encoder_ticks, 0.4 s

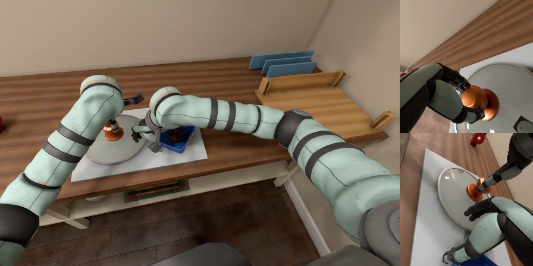R joints 63 35 -55 104 72 -84 54, 490 -5 52, -4 -4 -100, 72 69 -5, 70, tips 13 -2 105, 18 80 106, 3 80 105. L joints 56 16 -33 91 57 -138 122, 574 92 76, 0 0 -100, -87 -50 0, 38, tips 13 -13 105, 17 -63 105, 4 -63 105. Torso joints 227. Base. Camera 145 -27 524, 57 -23 -79, -32 -94 5
2760,2444,1419,3236,2869,1097,2668,70,13,-2,105,18,80,106,3,80,105,2689,2228,1676,3081,2699,474,3436,38,13,-13,105,17,-63,105,4,-63,105,227,0,0,2048

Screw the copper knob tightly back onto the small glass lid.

2760,2444,1419,3235,2869,1097,2668,70,13,-2,105,18,81,105,3,81,105,2682,2233,1665,3077,2687,497,3430,23,15,-34,100,16,-49,102,5,-57,103,227,0,0,2048
